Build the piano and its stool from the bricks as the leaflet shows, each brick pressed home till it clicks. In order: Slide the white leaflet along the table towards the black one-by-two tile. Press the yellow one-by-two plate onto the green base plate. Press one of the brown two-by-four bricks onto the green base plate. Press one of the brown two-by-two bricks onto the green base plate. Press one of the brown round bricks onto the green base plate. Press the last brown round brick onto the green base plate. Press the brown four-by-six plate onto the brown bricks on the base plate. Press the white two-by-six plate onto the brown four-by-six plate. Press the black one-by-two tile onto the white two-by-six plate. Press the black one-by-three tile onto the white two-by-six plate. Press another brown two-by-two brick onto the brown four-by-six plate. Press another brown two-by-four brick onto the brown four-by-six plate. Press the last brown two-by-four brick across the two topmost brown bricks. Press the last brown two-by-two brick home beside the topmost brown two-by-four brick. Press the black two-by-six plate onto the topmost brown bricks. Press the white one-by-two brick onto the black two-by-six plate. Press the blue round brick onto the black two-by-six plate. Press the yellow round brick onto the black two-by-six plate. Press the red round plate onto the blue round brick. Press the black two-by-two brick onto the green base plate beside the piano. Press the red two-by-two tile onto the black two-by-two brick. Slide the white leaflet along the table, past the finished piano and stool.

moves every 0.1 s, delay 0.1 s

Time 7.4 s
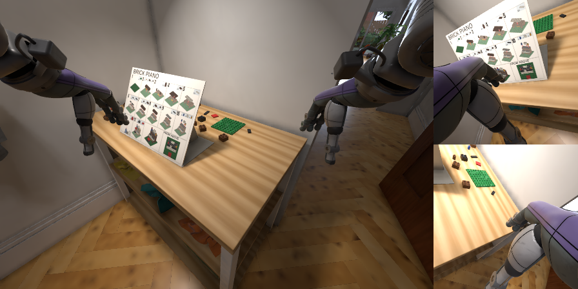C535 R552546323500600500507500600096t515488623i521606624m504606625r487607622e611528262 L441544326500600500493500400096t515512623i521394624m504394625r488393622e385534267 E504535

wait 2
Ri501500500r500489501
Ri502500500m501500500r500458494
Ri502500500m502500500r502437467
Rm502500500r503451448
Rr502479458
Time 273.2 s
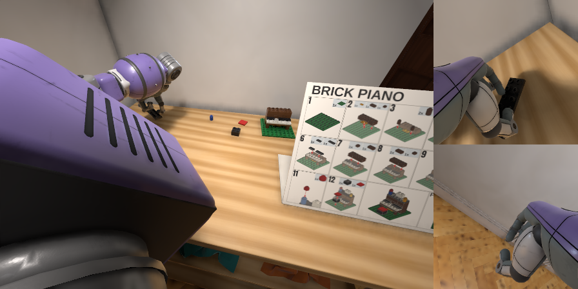C540 R631516165500600500598500482007t517531607i518563608m506544574r490540566e546486127 L436585405498600500599501484015t517475607i517433608m507456566r490458557e427538334 E560540

L553492499500528499500
L551492499500529499500
L550492499500529499500
L549492499500529499500
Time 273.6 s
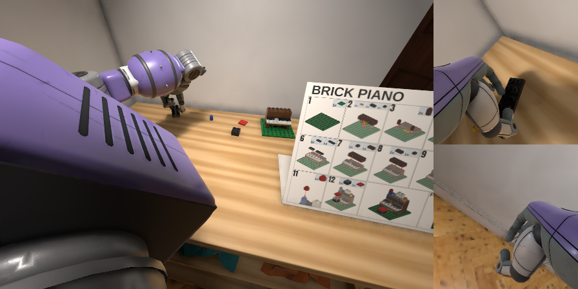C540 R631516165500600500598500482007t517531607i518563608m506544574r490540566e546486127 L459582404499600500584501445016t517475607i517433608m507455563r490457556e428536335 E560540

L546493499499528499500
L546493500499529499500
L544493500500528499500
L544492499500528499500
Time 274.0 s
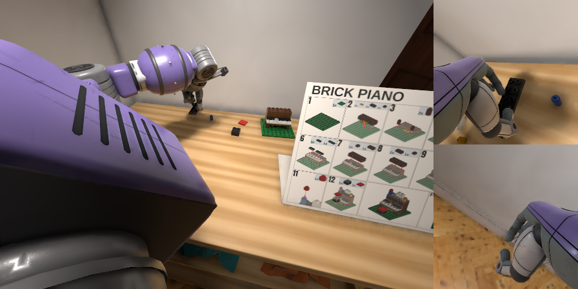C540 R631516165500600500598500482007t517531607i518563608m506544574r490540566e546486127 L480579404499600500552500414016t517475607i517433608m507455563r490457556e432533337 E560540

L546492499500529499500
L547493499500529499500
L547493499500529499500
L546492499500529499500e517490507
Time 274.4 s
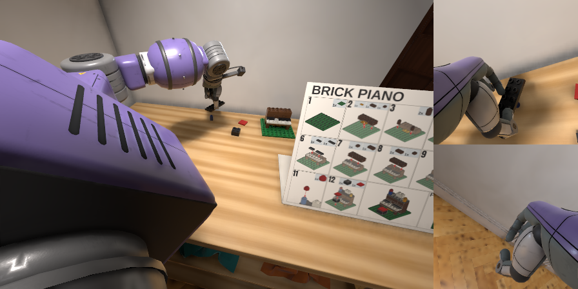C540 R631516165500600500598500482007t517531607i518563608m506544574r490540566e546486127 L500575403499600500511500401016t517475607i517433608m507455563r490457556e438528340 E560540

L548492499500528499500e521490507
L550492500500528499500e526488508
L552491500500528499500
L554492499500528499500
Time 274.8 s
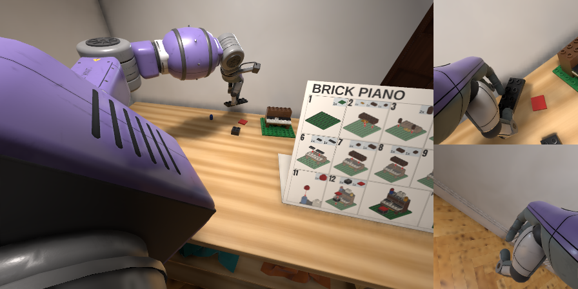C540 R631515165501600500598500482007t517531607i518563608m506544574r490540566e546486127 L521571403500600500468500405016t517475607i517433608m507455563r490457556e447522343 E560540

L553492499500526500500
L554492500500524500500
L553494500500521499500
L549499500500517499500
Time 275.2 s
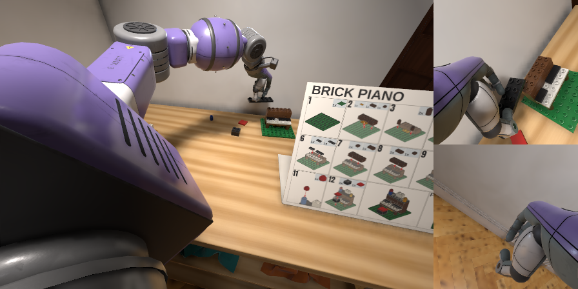C540 R631516165500600500598500482007t517531607i518563608m506544574r490540566e546486127 L545568402499600500433499426015t517475607i517433608m507455563r490457556e466517345 E560540

L539508499500512499500
L527517499501507500500
L513519500501503500500
L505518500
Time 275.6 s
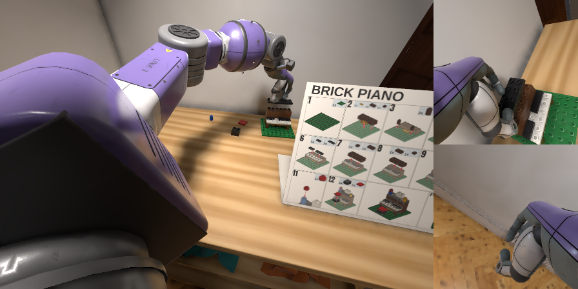C540 R631516165500600500598500482007t517531607i518563608m506544574r490540566e546486127 L562571402500600499420499440015t517475607i517433608m507455563r490457556e484519344 E560540

L500511501
hold
hold
hold
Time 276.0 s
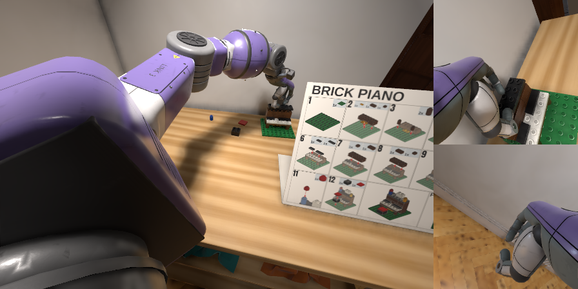C540 R631516165500600500598500482007t517531607i518563608m506544574r490540566e546486127 L564576402500600500419500441015t517475607i517433608m507455563r490457556e485521344 E560540

hold
L499501500500499500500
L499502499
L500502500500499500500
hold
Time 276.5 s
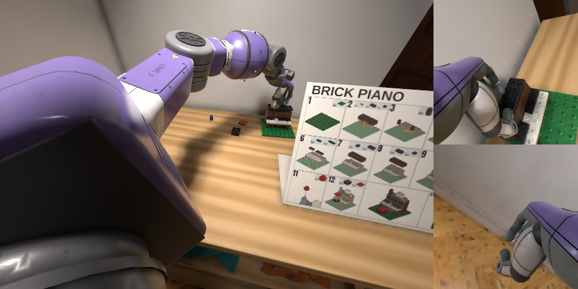C540 R631516165500600500598500482007t517531607i518563608m506544574r490540566e546486127 L564577402500600500420500440015t517475607i517433608m507455563r490457556e485521344 E560540

L500501501
L500501500
hold
hold
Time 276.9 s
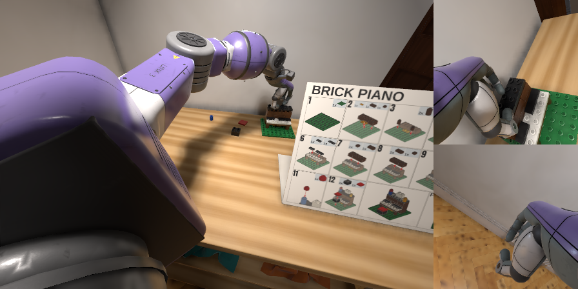C540 R631516165500600500598500482007t517531607i518563608m506544574r490540566e546486127 L564577402500600500420500439015t517475607i517433608m507455563r490457556e485521344 E560540

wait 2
L501501501
L501501502501500499500
L501502502
L500503501
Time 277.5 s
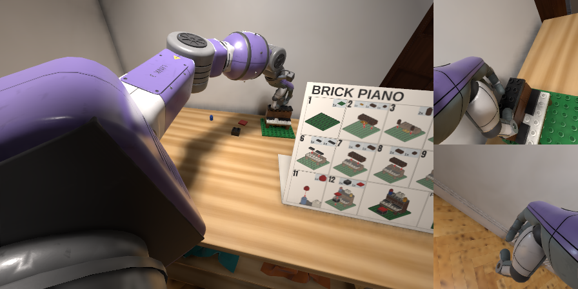C540 R631516165500600500598500482007t517531607i518563608m506544574r490540566e546486127 L564577403501600501420501439015t517475607i517433608m507455563r490457556e485522344 E560540

L500504500
L500505500
L500507500
L500509500
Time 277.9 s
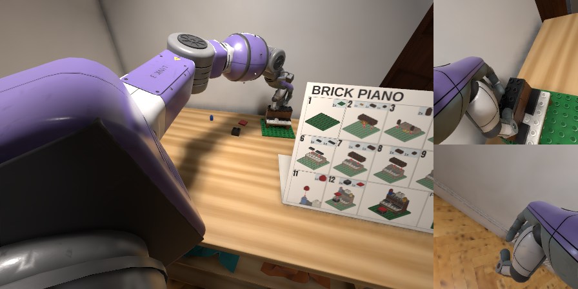C540 R631516165501600500598500482007t517531607i518563608m506544574r490540566e546486127 L564578403501600501420501439016t517475607i518433608m507455563r490457556e485522344 E560540

L500512500
L500513500
L500515500
L500517500
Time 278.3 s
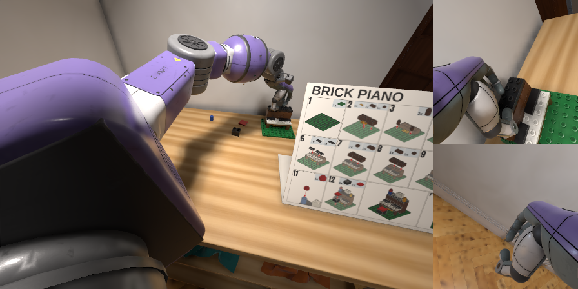C540 R631516165501600500598499482007t517531607i518563608m506544574r490540566e546486128 L564579403502600501421502439016t517475606i517432607m507455563r490457556e485523344 E560540

L500519500
L500521500
L500522501
L500522501
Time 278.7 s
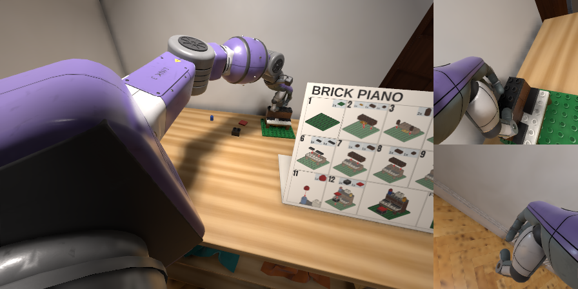C540 R631516165501600500598499482007t517531607i518563608m506544574r490540566e547486128 L565580403502600501421503439016t517475605i517432606m507455563r490457556e486523345 E560540

hold
hold
L500511500499500501500t500497500i500504500
L500501500500500500500t500499500i500501500
L500499500t500501500i500499500
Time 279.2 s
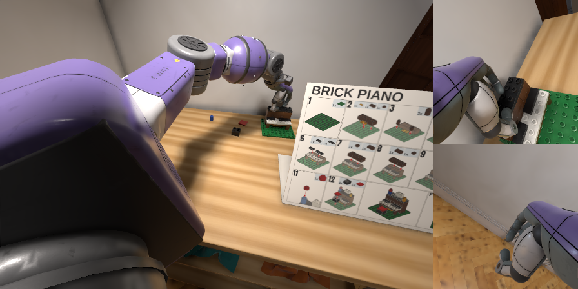C540 R631516165500600500598500482007t517531607i518563608m506544574r490540566e546486127 L564579403502600501421502439016t517475606i517432606m507455563r490457556e485523344 E560540

L500498500t500502500i500498500
L500497500t500503500i500497500
L500497500t500503500i500497500m500501503r500501502
L500497500i499497501m500501507r500501505
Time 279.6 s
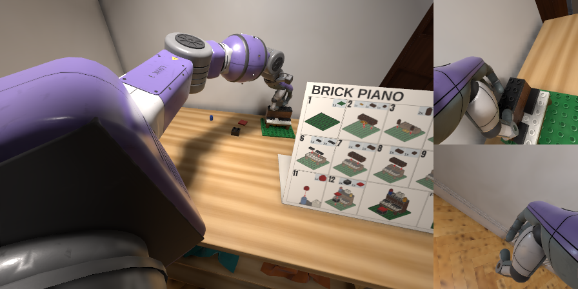C540 R631516165500600500598500482007t517531607i518563608m506544574r490540566e546486127 L564578403502600501421503439020t517477606i517429606m507455563r490457556e484522344 E560540

L500497500t499502501m500502507r500502506
Lm500500506r500501506
Lm500500505r500501505
hold
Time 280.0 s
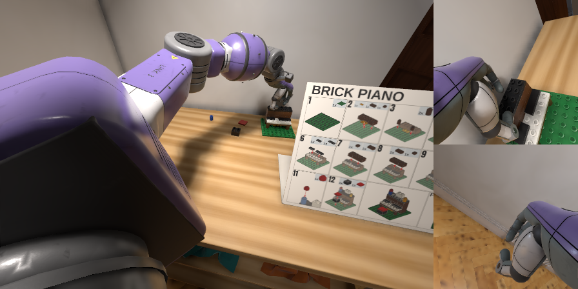C540 R631516165500600500598500482007t517531607i518563608m506544574r490540566e546486127 L564578403503600501421503439022t516479606i517427607m507457571r490459564e484522344 E560540

hold
hold
hold
L501500500
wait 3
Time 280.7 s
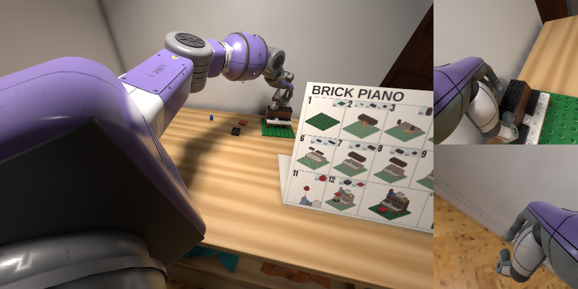C540 R631516165500600500598500482007t517531607i518563608m506544574r490540566e546486127 L564577403503600501421503439022t516480607i517427607m507457574r490460566e484522344 E560540

L500499500t501495500i500505501
L500497500
L500495500i501505500
L500498500t501498500i501506500
L499502500t500498500i501506500
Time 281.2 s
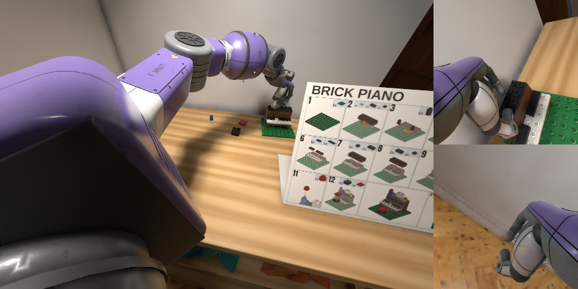C540 R631516165500600500598500482007t517531607i518563608m506544574r490540566e546486127 L564576403503600501421503439015t517475607i517433608m507457574r490460566e484521344 E560540

L499504500t500498500i500505500
Lt500497500i500506500
Lt500496500i500505500
L500499500t501496500i501506500
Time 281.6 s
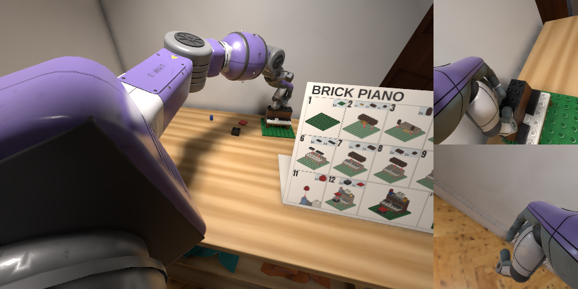C540 R631516165500600500598500482007t517531607i518563608m506544574r490540566e546486127 L564577403503600501421503439008t517472607i518440608m507457574r490460566e484522344 E560540

L500499501t500496500i501506500
Lt500496500i501506500
L500500500t500496499i501505499
L500499500t500496499i500503499
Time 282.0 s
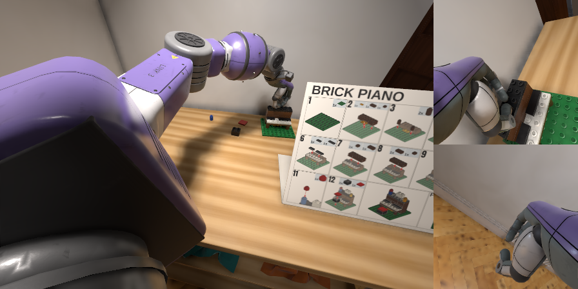C540 R631516165500600500598500482007t517531607i518563608m506544574r490540566e546486127 L564577403503600501421503439000t517467607i519447609m507457574r490460566e484522344 E560540

Lt500496500
Lt500496500
L500501500t500496500
L499502500t500495500
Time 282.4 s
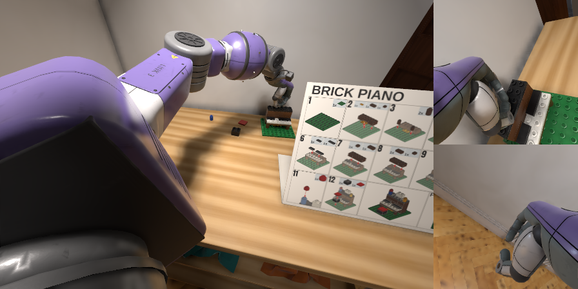C540 R631516165500600500598500482007t517531607i518563608m506544574r490540566e546486127 L564577403503600501421503439000t517462607i519449608m507457574r490460566e484521344 E560540

L499504500t500495500
L500506500t500498499i500503499
L501506500t501498498m500500497r500500498
L500507500i501503498r500500497
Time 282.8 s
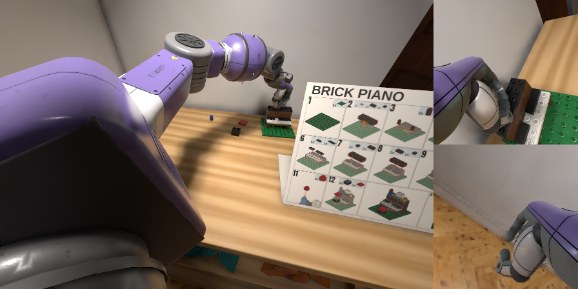C540 R631516165500600500598500482007t517531607i518563608m506544574r490540566e546486127 L564578403503600501421503439000t517460607i519449608m507457574r490460566e484522344 E560540

L500508500t501496497i501505497m500500497r500500497
L500510500t501494497i501505497m500500497r500500497
L500512500m500500497r500500497
L500514500m500500497
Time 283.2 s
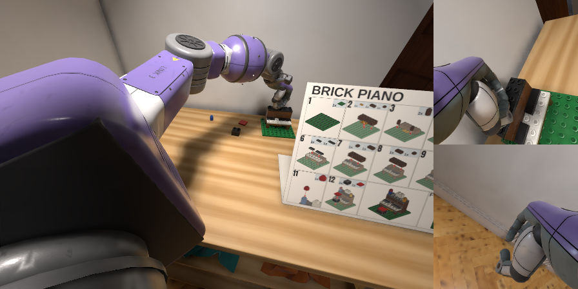C540 R631516165501600500598499482007t517531607i518563608m506544574r490540566e546486127 L564579403504600502421504439000t517460605i519450606m507457569r490460562e484523344 E560540

L500517500m500500497r500499497
L500519500m500500497
L499521500m500500497r500499497
L500523500r500499498
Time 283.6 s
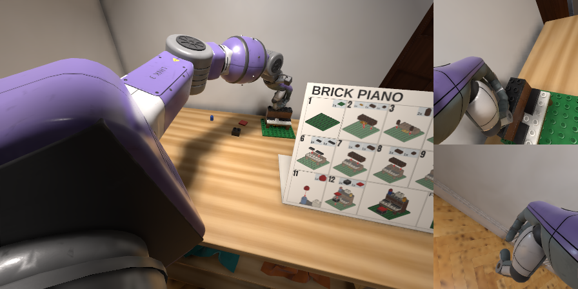C540 R631516165501600500598499482007t517531607i518563608m506544574r490540566e547486128 L565579404504600502421505439000t517461604i520450605m507456566r490459558e485523345 E560540

L500524500m500499498r500499498
Lt502494500r500499499
Lr500499499
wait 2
L500515500500500501500t501496501i500503501m500500501r500500501
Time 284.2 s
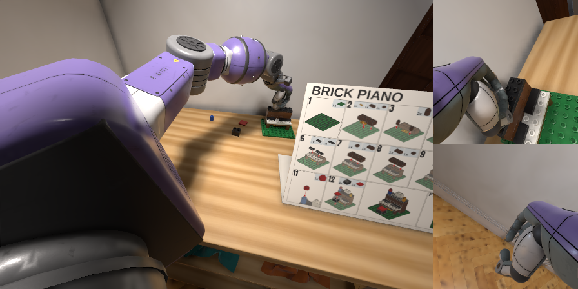C540 R631516165501600500598499482007t517531607i518563608m506544574r490540566e547486128 L565579404504600502421505439000t517461603i520449605m507455563r490457556e485523345 E560540

L499503500500500500500t501501502i499496502m500501505r500502505
L500490500t501507503i498490502m500503506r500500507e495499501
L500478500t501509504i498489502m499501505r500502508e496495500
L499477500t500507501i499492501m499500503r500501505e497492499
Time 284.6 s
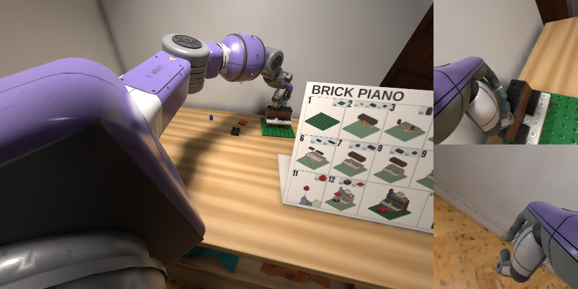C540 R631516165500600500598500482007t517531607i518563608m506544574r490540566e546486127 L564576403504600501421504439000t517464606i519443607m507458568r490458561e483523344 E560540

Lt500503500m500500503r500502503e498496499
Lm500500502
Lm500500502r500500501
Lm500500502
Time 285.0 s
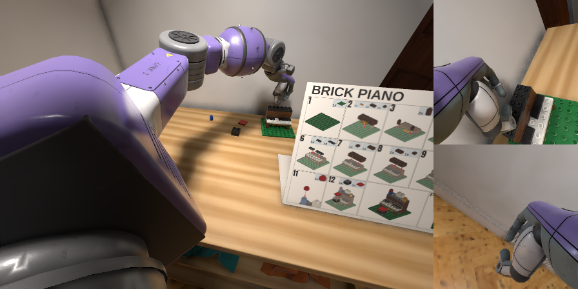C540 R631516165500600500598500482007t517531607i518563608m506544574r490540566e546486127 L564572403504600502421505439006t517469607i518437608m506458572r490460566e482521344 E560540

Lt500501502i499498503
Lt501509510i498489512
Lt501521517i497473517m500499501
Lt499533514i498465511
Lt499531506i500472502
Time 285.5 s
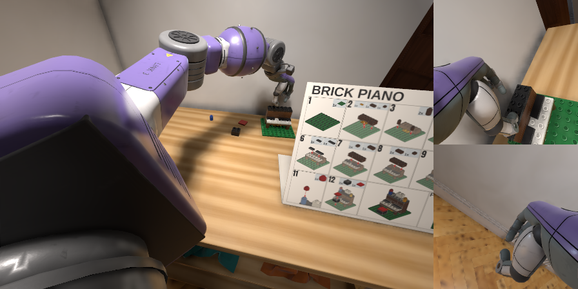C540 R631516165500600500598500482007t517531607i518563608m506544574r490540566e546486127 L564572403504600502421505439032t518484621i515416624m506457574r490460566e482521344 E560540

Lt498520500i501485498
Lt498510498
Lt498505499
hold
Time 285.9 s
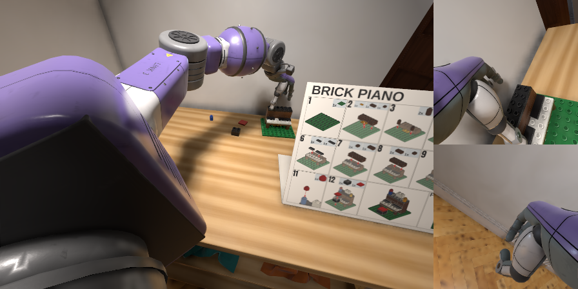C540 R631516165500600500598500482007t517531607i518563608m506544574r490540566e546486127 L564572403504600502421505439070t516510623i515394623m506457574r490460566e482521344 E560540

hold
hold
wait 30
L503493499t500495501i500512502
L505486498499500501500t500490501i500518502
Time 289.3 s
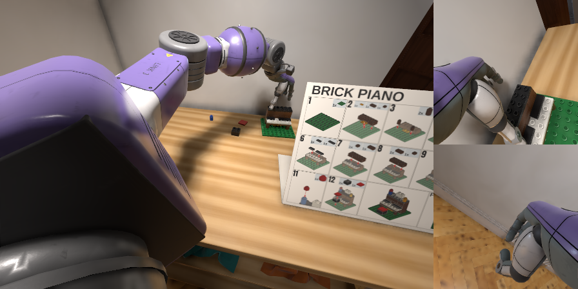C540 R631516165500600500598500482007t517531607i518563608m506544574r490540566e546486127 L564572403504600502421505439072t515512623i515394623m506457574r490460566e482521344 E560540

L503480498t500489501i500517501
L501478499t500487500i500513500
L500479499t500488500i500512500
L500483499t500488500i500513500
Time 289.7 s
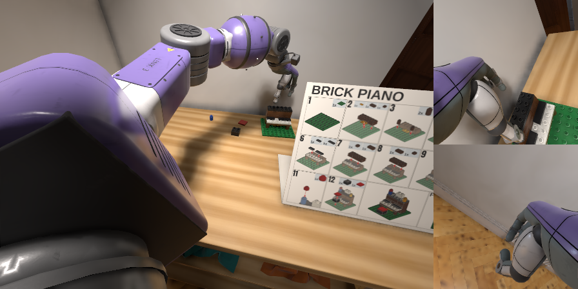C540 R631516165500600500598500482007t517531607i518563608m506544574r490540566e546486127 L565564402504600501421503439048t515499624i515415625m506457574r490460566e484518343 E560540

L500491500t500488500i500512500
Lt500489500i500505500
Lt500490500i500504500
L500500500t500491500
